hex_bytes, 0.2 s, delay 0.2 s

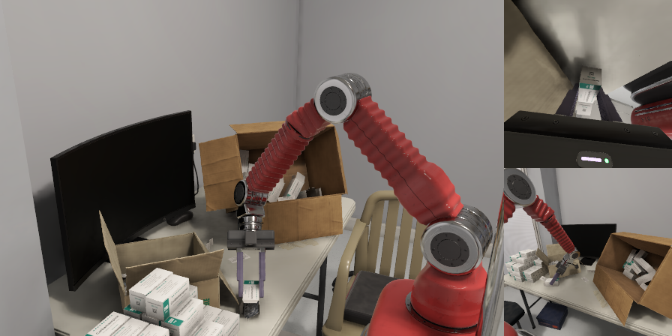R 1 716 1060, 1 78 -62, 100 -1 -1, 43. Camera 1490, 0 32 95, 100 0 0

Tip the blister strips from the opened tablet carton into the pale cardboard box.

7F78037F1800800800B2B
